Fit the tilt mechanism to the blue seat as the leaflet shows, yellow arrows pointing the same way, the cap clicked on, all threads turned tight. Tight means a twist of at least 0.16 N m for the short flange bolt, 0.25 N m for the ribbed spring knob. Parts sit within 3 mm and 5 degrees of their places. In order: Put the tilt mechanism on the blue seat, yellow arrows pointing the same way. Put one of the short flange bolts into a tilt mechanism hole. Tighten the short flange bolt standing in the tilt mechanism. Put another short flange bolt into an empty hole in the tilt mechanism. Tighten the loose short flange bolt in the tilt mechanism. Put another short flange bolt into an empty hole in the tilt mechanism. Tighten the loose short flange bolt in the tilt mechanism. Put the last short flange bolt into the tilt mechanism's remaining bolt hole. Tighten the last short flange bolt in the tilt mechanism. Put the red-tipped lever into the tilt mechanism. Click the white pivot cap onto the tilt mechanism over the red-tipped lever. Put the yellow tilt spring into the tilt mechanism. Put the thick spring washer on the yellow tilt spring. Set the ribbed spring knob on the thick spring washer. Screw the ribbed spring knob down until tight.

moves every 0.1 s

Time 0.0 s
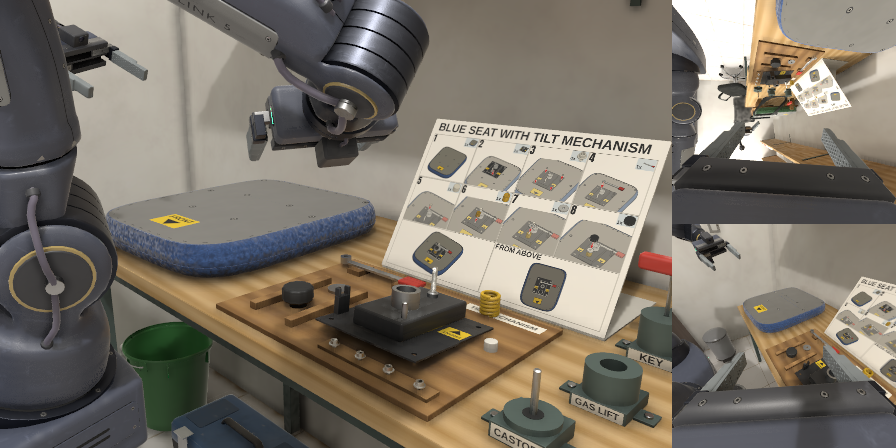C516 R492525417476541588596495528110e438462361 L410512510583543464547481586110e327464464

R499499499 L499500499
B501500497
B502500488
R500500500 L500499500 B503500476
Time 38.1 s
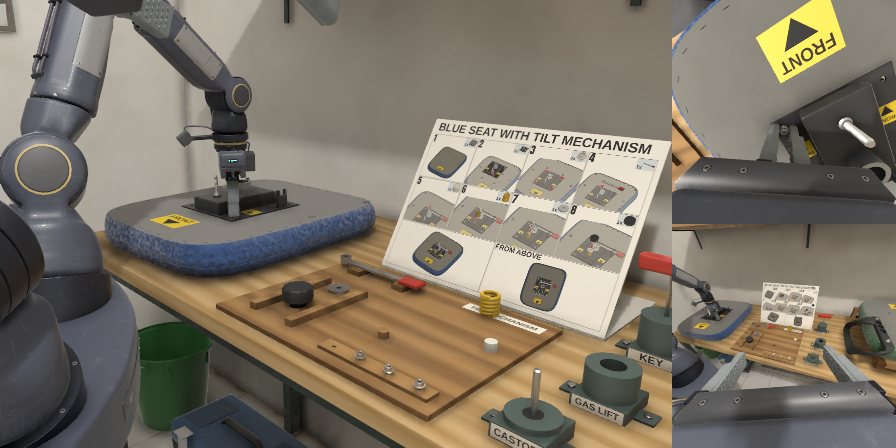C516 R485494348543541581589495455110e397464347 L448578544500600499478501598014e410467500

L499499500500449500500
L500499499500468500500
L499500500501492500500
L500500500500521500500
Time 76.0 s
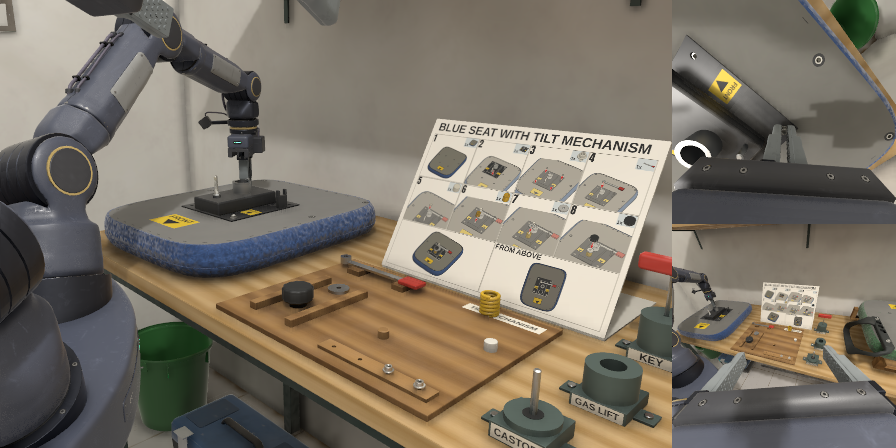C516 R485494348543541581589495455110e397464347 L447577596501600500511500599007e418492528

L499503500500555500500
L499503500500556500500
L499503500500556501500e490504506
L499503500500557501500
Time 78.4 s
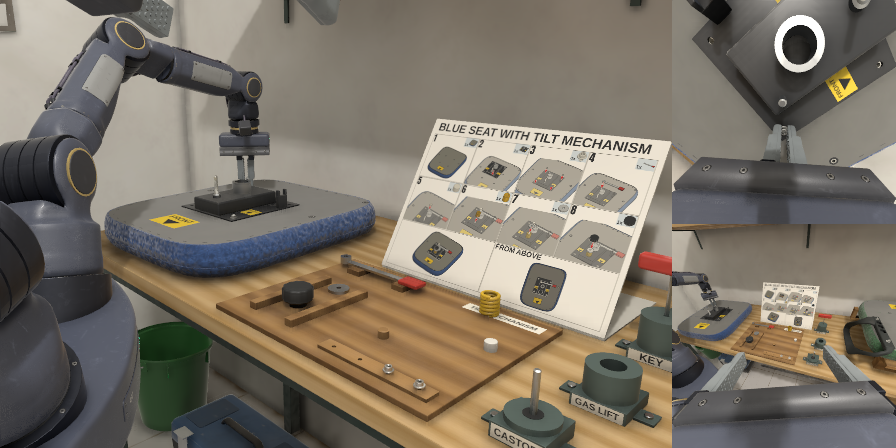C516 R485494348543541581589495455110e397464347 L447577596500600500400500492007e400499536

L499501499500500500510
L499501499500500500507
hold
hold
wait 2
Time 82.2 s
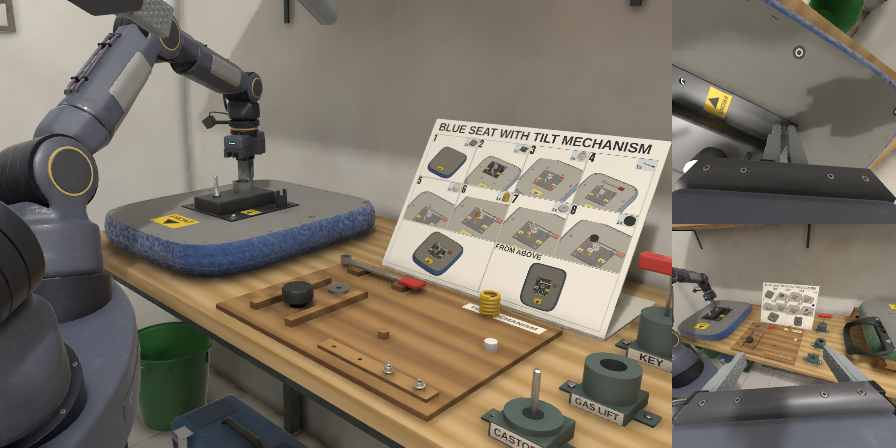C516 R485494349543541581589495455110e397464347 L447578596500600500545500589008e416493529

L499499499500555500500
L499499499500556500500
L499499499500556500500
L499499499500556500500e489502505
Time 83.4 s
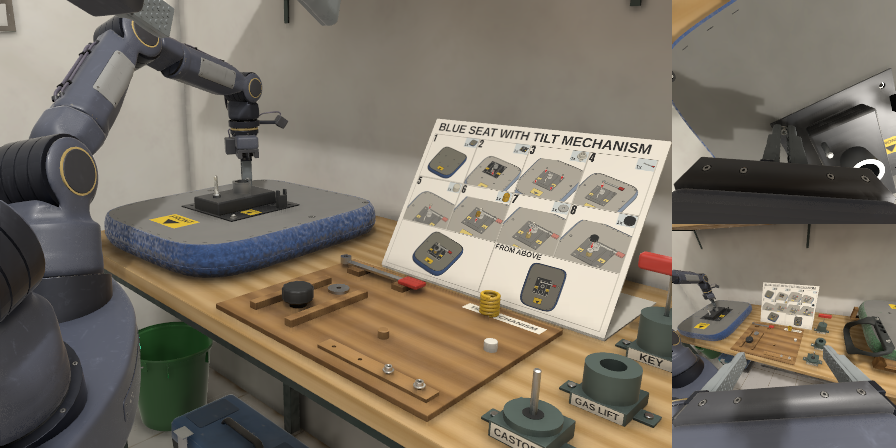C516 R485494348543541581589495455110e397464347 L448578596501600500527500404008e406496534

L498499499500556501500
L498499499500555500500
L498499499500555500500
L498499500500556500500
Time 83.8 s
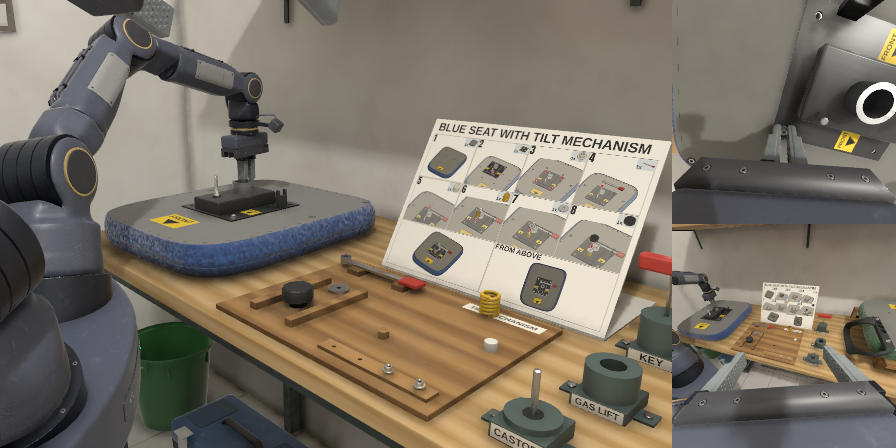C516 R485494349543541581589495455110e397464347 L448578596500600500437500422008e403498535

L498499500501555500500
L499499500501555500500
L499499500501543500510
L499499500500522500506
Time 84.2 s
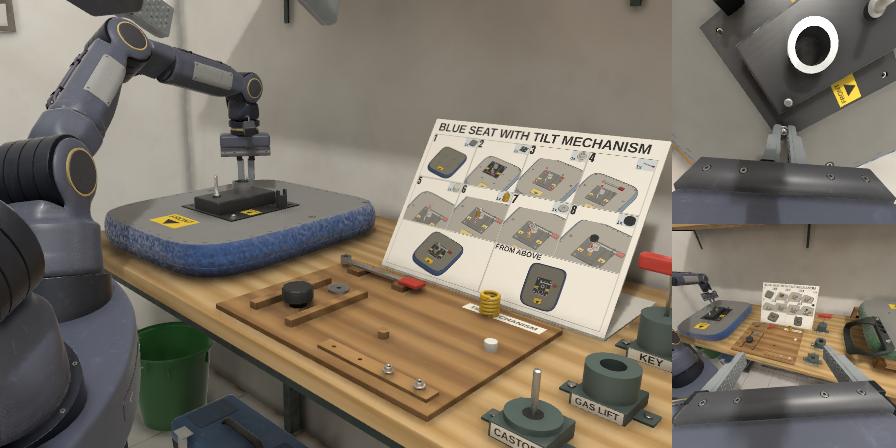C516 R485494348543541581589495455110e397464347 L447578596500600500401500487008e401499536

hold
hold
hold
hold
hold
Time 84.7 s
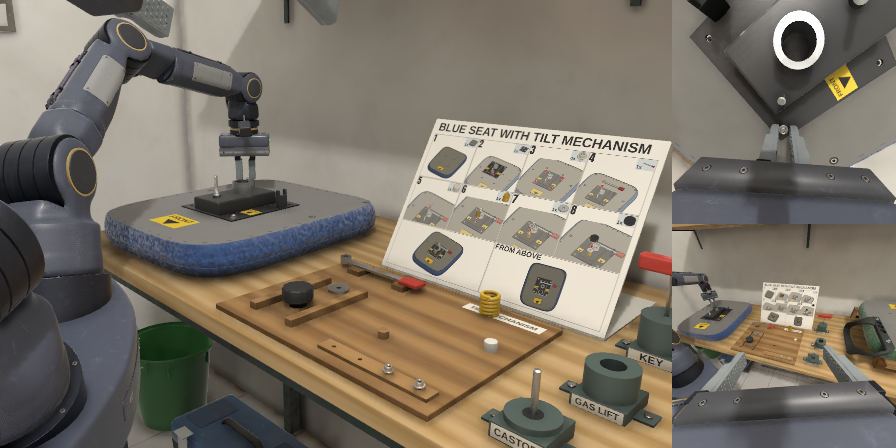C516 R485494349543541581589495455110e397464347 L447578596500600500400500492014e401500537

hold
L499499499500477500500e500499499
L499499499500454500500
L500499499500445500500
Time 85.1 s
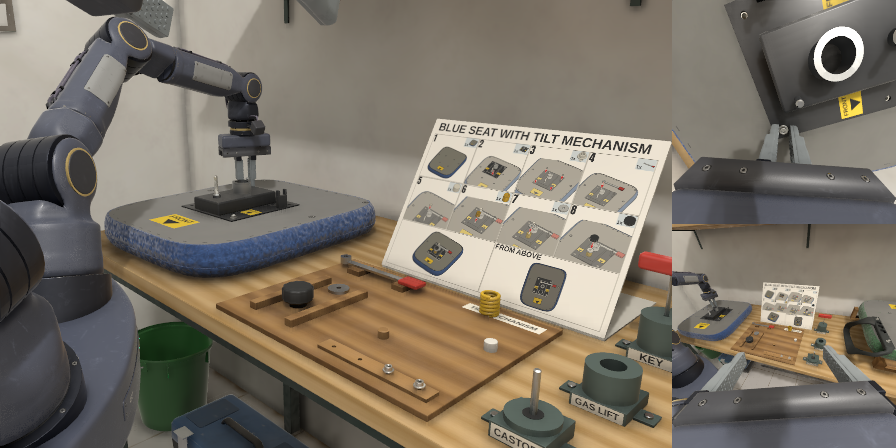C516 R485494349543541581589495455110e397464347 L447578596500600500413500450014e401499536

L500499499500444500500
L500499499500444500500
L499499499500444500500
L499499499500445500500
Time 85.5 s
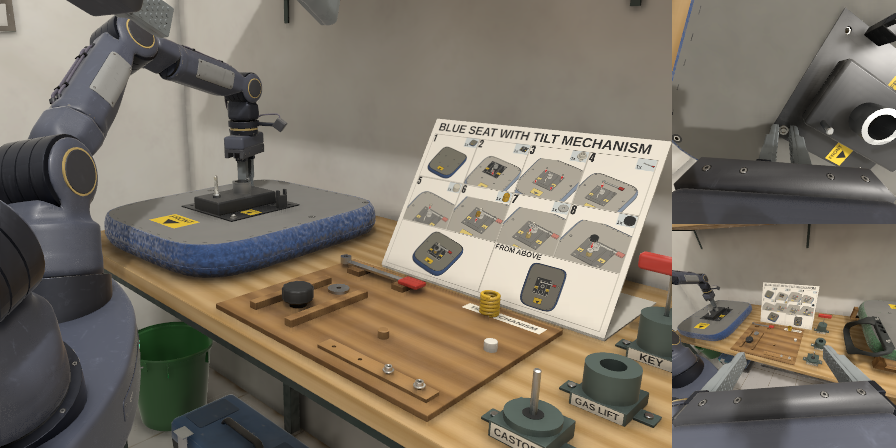C516 R485494348543541581589495455110e397464347 L447578596500600500480500402014e404497534

L499499500500445500500e505498498
L500499500500444500500
L499499499500445500500
L500498499500445500500
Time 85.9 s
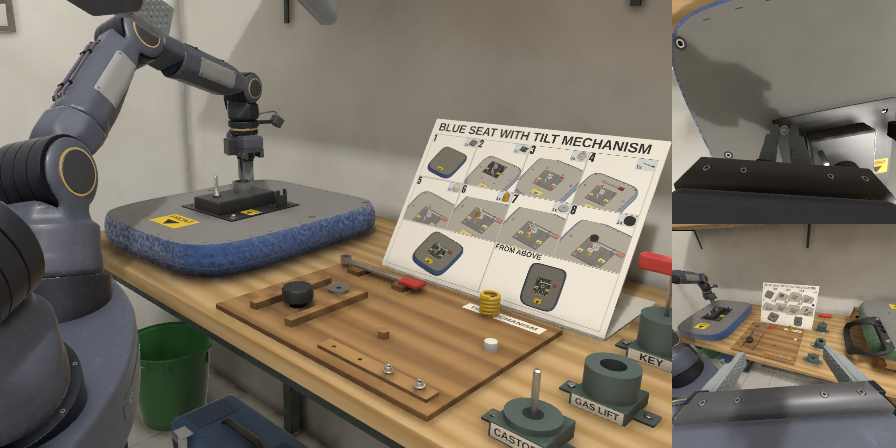C516 R485494348543541581589495455110e397464347 L447578596500600500558500419014e407495533

L500499499500445500500
L500499499500443500500
L499499499500443500500
L499499499500444500500e505499498
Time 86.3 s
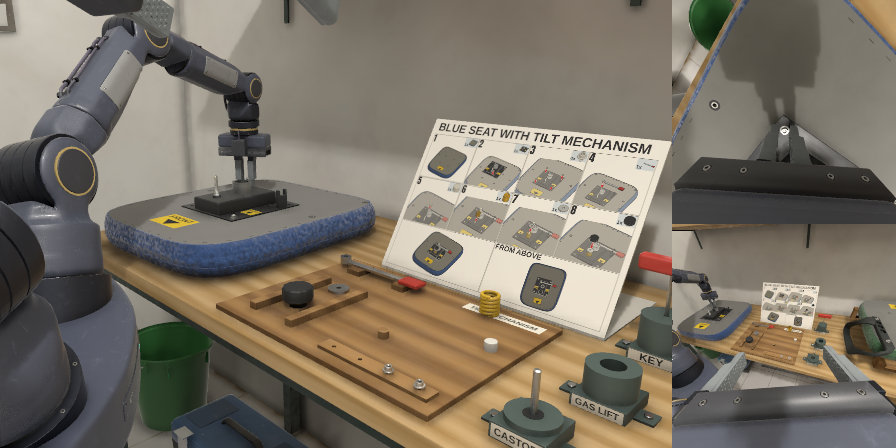C516 R485494348543541581589495455110e397464347 L447578596500600500599500490014e411494531

L500499499500445500500
L499499500500444499500
L500499500500445499500
L499499499500445500500
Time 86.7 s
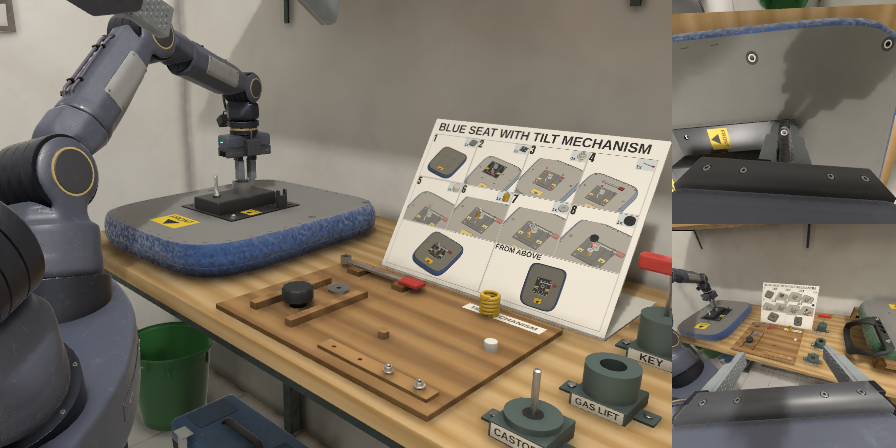C516 R485494348543541581589495455110e397464347 L447578596500600500574500567014e414493530

L500499499500445500500
L499499499500445500500
L499499499500443500486
L500499499500444500500
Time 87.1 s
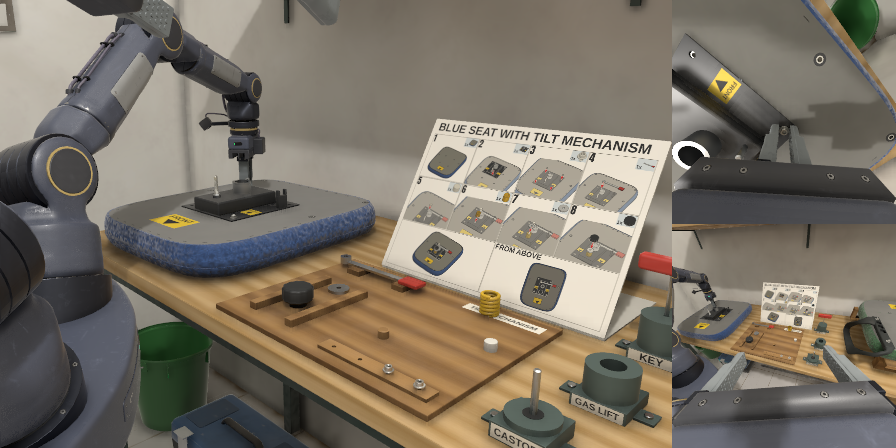C516 R485494348543541581589495455110e397464347 L447578596500600500500500600014e418493528

L500499499500447500500
L499499499500468500500
L499499499500493500500
L499499499500521500500e493500503
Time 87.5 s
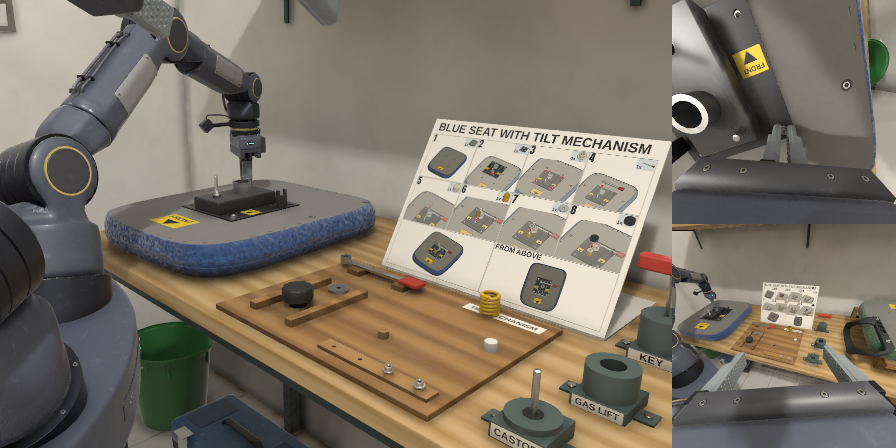C516 R485494348543541581589495455110e397464347 L447578596500600500467500594008e421493527

L499499499500544500500
L499499499500555500500
L499499499500556500500
L500499499500555500500
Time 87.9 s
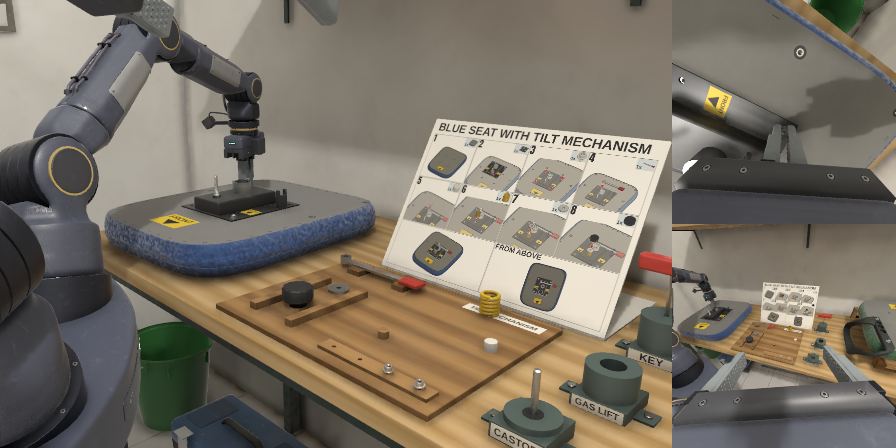C516 R485494349543541581589495455110e397464347 L447578596500600500545500589007e417493529

L500499499500556500500
L499499499500556500500
L499499499500556500500
L499499499500555500500
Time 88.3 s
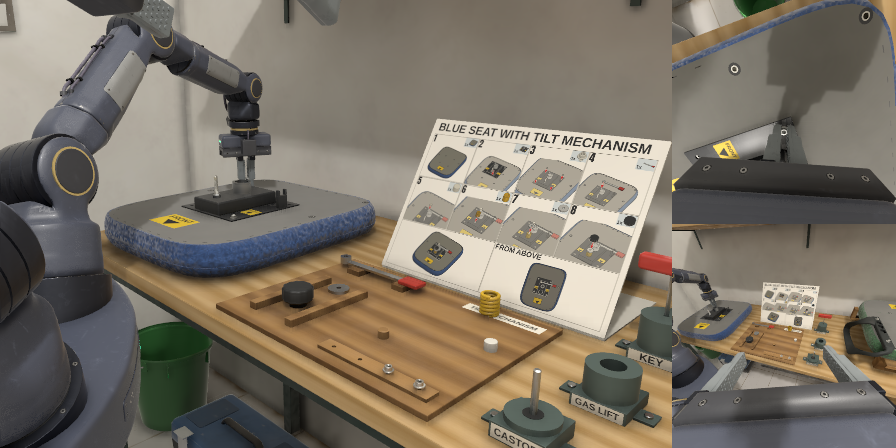C516 R485494349543541581589495455110e397464347 L447578596500600500596500526007e413493530

L499499498500557500500e489503505
L499499498500556500500
L499499498500555500500
L499499498500555500500
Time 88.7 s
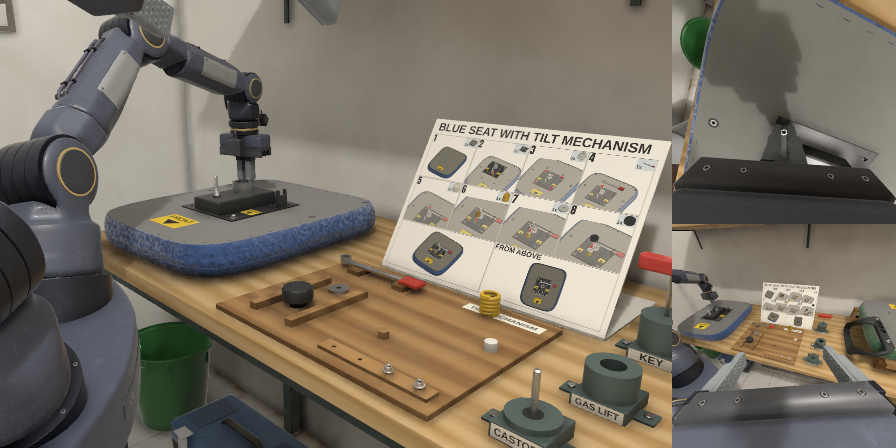C516 R485494349543541581589495455110e397464347 L448578596501600500585500447007e409495532

L499499499500557500500
L498499499500557500500
L498499499500555500500
L498499499500556501500
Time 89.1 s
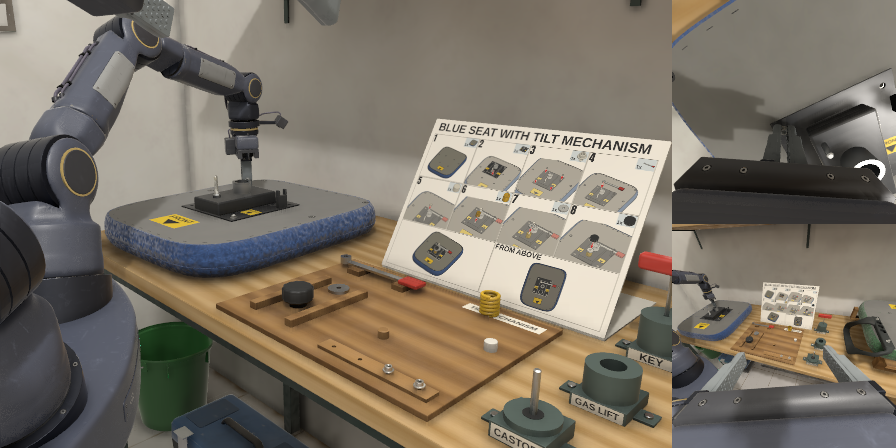C516 R485494349543541581589495455110e397464347 L448578596501600500516500401007e406496534

L498499499500556501500
L498499499500555500500e490505505
L498499499500556500500
L498499499501557500500
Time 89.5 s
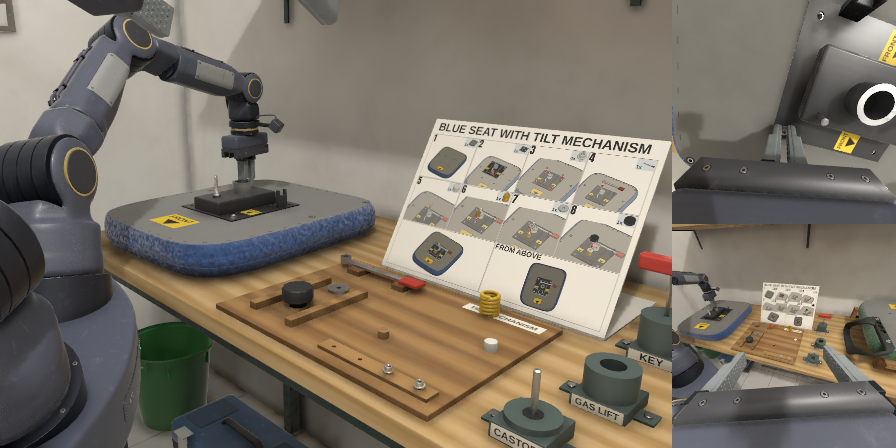C516 R485494349543541581589495455110e397464347 L448578596500600500438500422007e403498535

L498499500501557500500
L498499500500555500500
L499499500500552500510
L499499500501532500507
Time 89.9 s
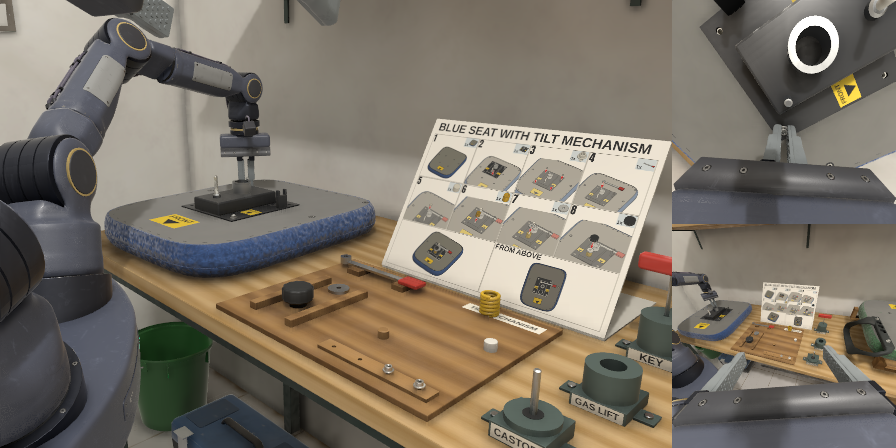C516 R485494348543541581589495455110e397464347 L447578596500600500402500481007e401500537

L499499500501512500500
hold
hold
hold
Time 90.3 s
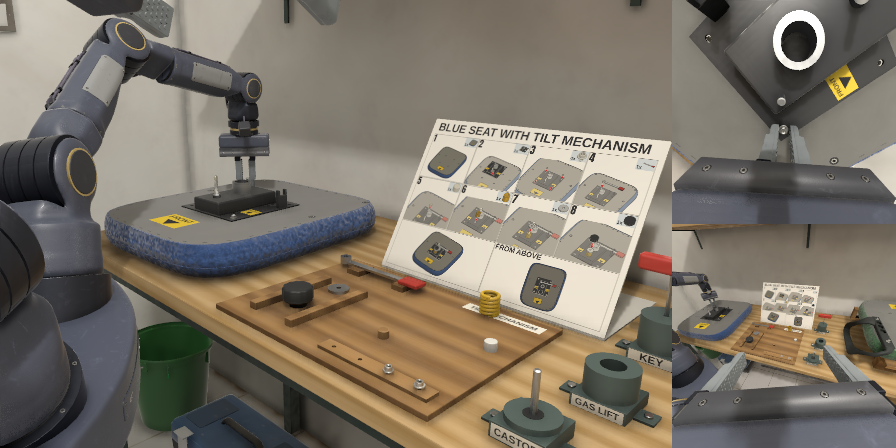C516 R485494349543541581589495455110e397464347 L447578596500600500400500492014e400500537

hold
hold
L499499499500477500500
L499499499500454500500
L500499499500444500500e505497498
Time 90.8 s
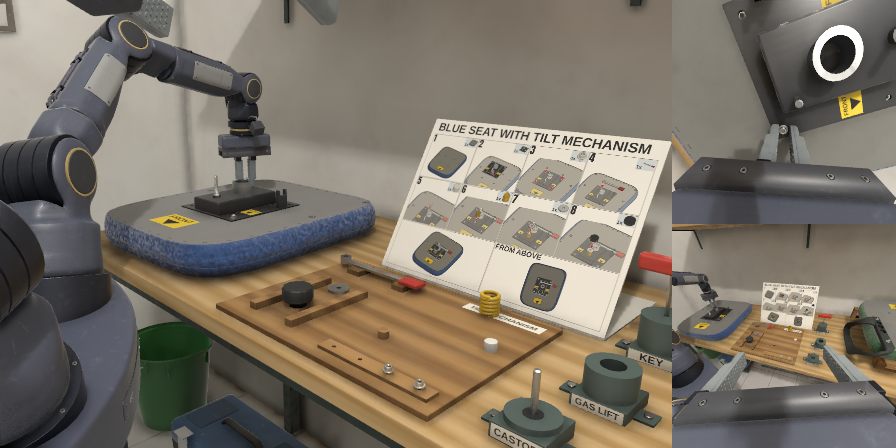C516 R485494348543541581589495455110e397464347 L447578596500600500413500451014e401499536

L500499499500443500500
L500499499500443500500
L500498499500444499500
L499499500500444500500
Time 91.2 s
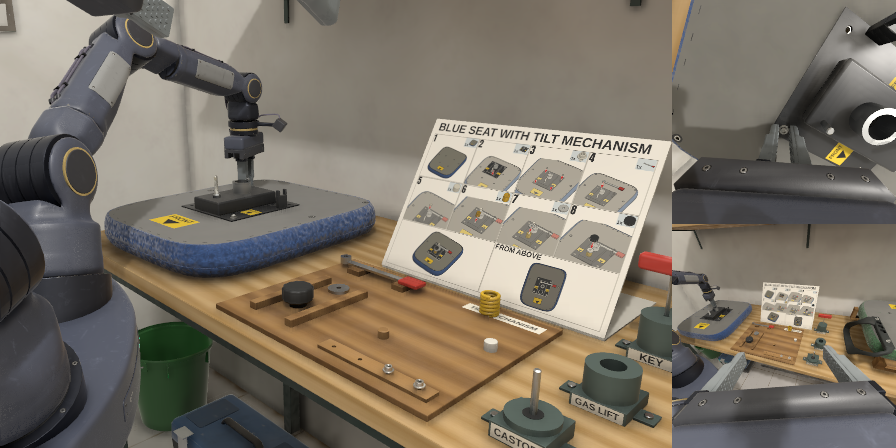C516 R485494348543541581589495455110e397464347 L447578596500600500469500405014e404497535

L500499499500445500500
L500499499500444500500
L499499499500445500500
L500499499500444500500
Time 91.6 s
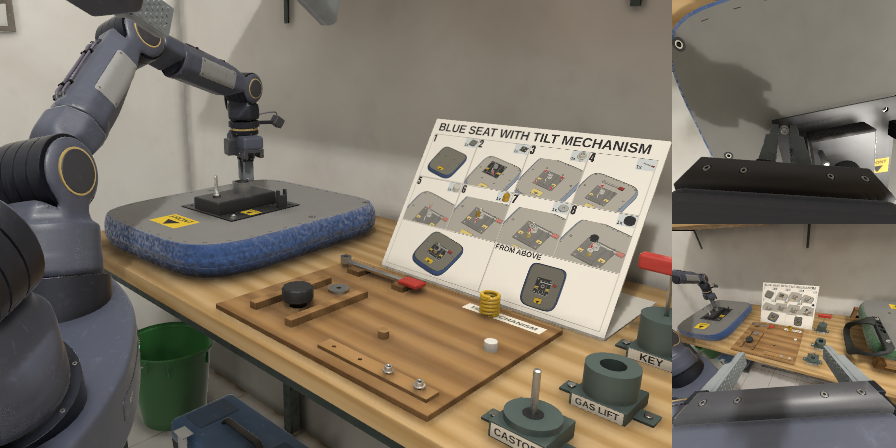C516 R485494348543541581589495455110e397464347 L447578596500600500559500419014e408495533

L500499499500443500500e505499498
L499499500500445499500
L499499500500445499500
L500498499500445500500
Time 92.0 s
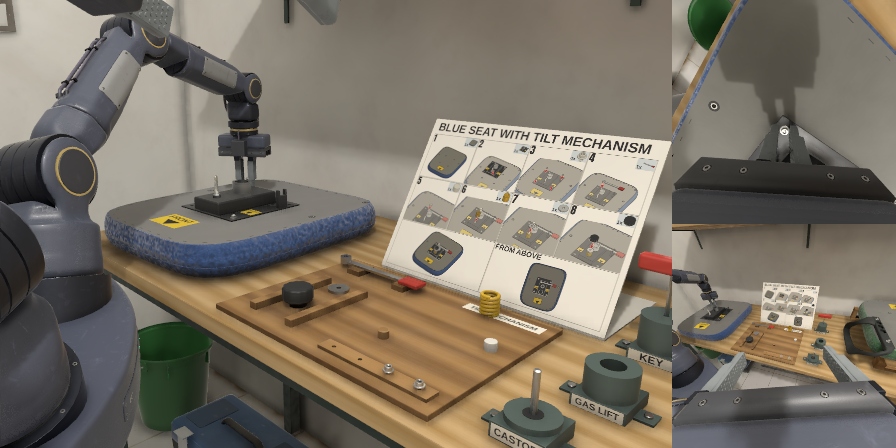C516 R485494348543541581589495455110e397464347 L447578596500600500599500489014e410494532

L500499499500444500500
L499499499500444500500
L499499499500444500500
L500499499500444500500
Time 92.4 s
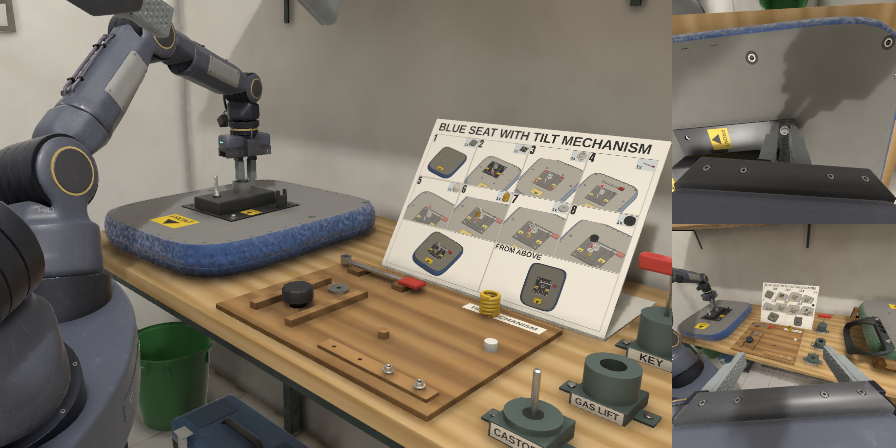C516 R485494348543541581589495455110e397464347 L447578596500600500581500559014e414493530

L500499499500444500500
L499499500500445499500
L499499500500444499486e505499498
L499499499500443500500
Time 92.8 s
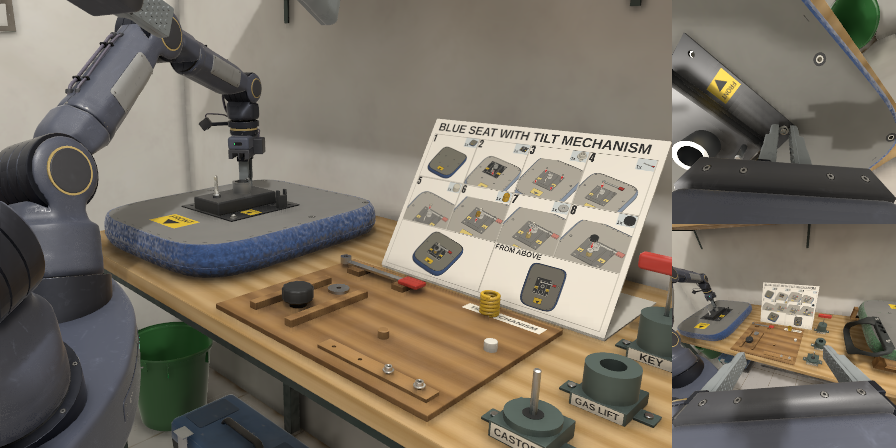C516 R485494348543541581589495455110e397464347 L447578596501600500500500600014e418493529

L499499499500448500500
L500499499500467500500
L499499499500492500500
L499500499500521500500
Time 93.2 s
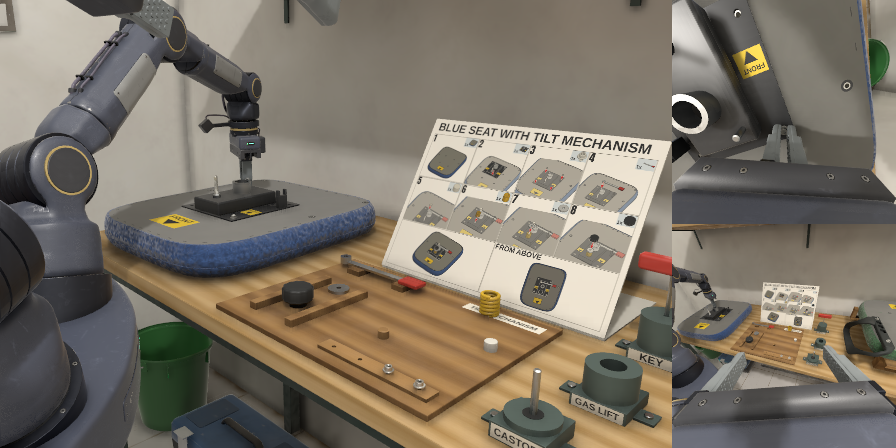C516 R485494348543541581589495455110e397464347 L447578596500600500467500594008e420492528

L499500499500544500500
L499500499500554500500
L500500499500556500500
L500500499500557500500
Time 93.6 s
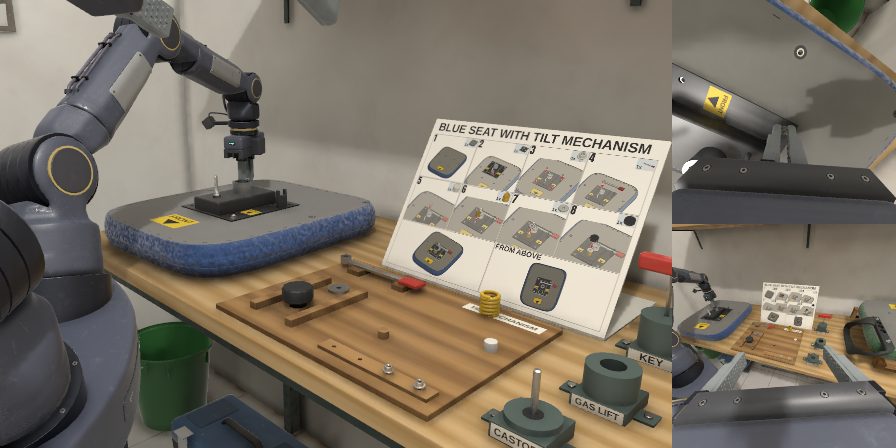C516 R485494348543541581589495455110e397464347 L447578596500600500545500590008e417493529

L499500499500557500500e489502505
L499500499500556500500
L499500499500556500500
L499500499500556500500
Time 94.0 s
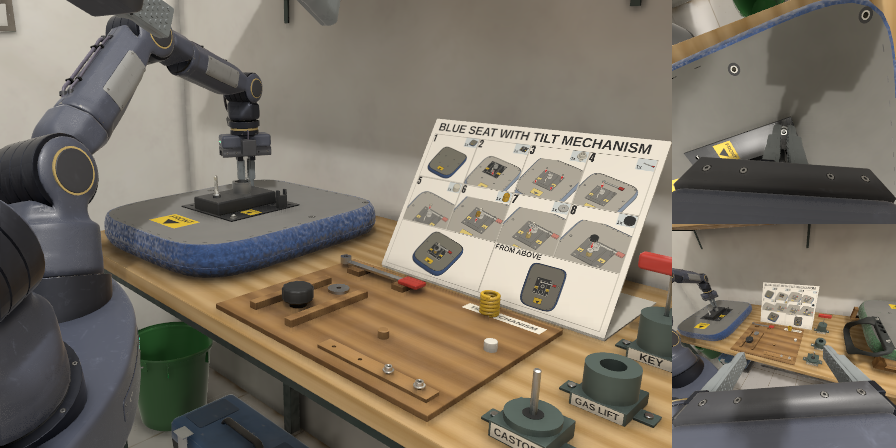C516 R485494348543541581589495455110e397464347 L447578596500600500596500527008e413494531

L499500498500556500500
L499500498500556500500
L499500498500557500500
L499500499500556500500
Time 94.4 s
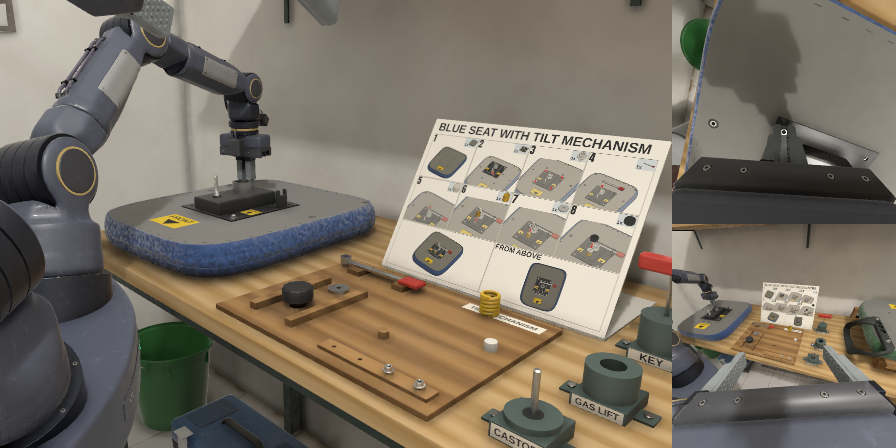C516 R485494349543541581589495455110e397464347 L448578596501600500584500446008e410494532

L499500499500555500500e490505505
L498500499500555500500
L498500499500556500500
L498500499500557501500
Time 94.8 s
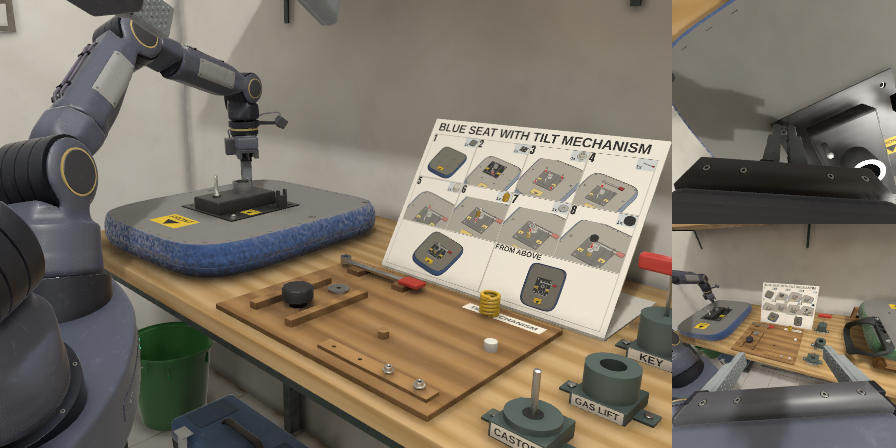C516 R485494348543541581589495455110e397464347 L448578596501600500517500401008e406496534

L498500499500555501500
L498500499500556500500
L498500499500556500500
L498500500501556500500
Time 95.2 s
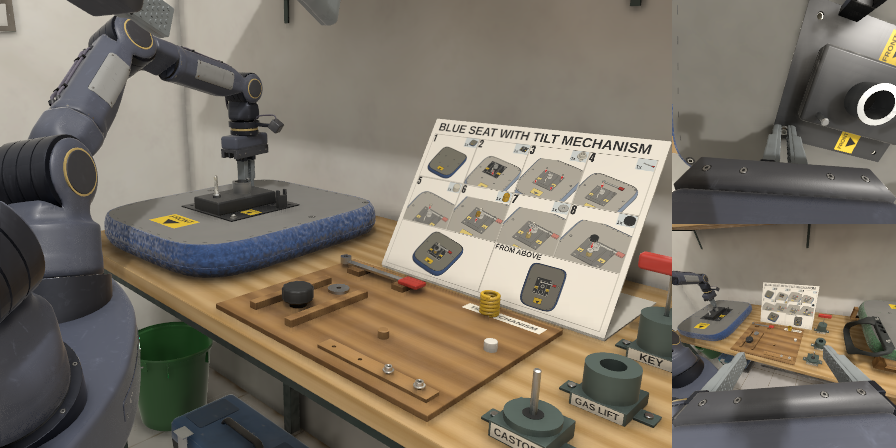C516 R485494348543541581589495455110e397464347 L448578596501600500438500422008e404498535

L498500500501556500500e491506505
L498499500500556500500
L498499500500553500510
L499499500501533500506
